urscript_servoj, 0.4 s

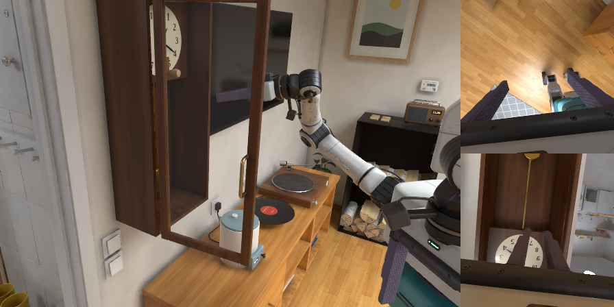R joints 130 58 -77 98 -135 100 52, 527 -465 1476, 79 -56 -25, 58 81 3, 30. L joints 158 33 -130 83 -40 103 -144, 406 241 1284, 0 0 -100, 0 -100 0, 128. Torso joints 392. Camera 776 512 1681, -26 -90 -36, -96 26 4
servoj([2.2696, 1.0092, -1.3421, 1.7052, -2.3533, 1.7486, 0.9055]) # right
rq_move(195) # right
servoj([2.7496, 0.5814, -2.2763, 1.4518, -0.6899, 1.8031, -2.5206]) # left
rq_move(0) # left
set_torso([0.392])

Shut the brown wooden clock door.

servoj([2.2838, 1.0298, -1.2683, 1.9731, -2.1350, 1.9256, 1.1012]) # right
rq_move(203) # right
servoj([2.7509, 0.5815, -2.2760, 1.4508, -0.6902, 1.8042, -2.5210]) # left
set_torso([0.391])
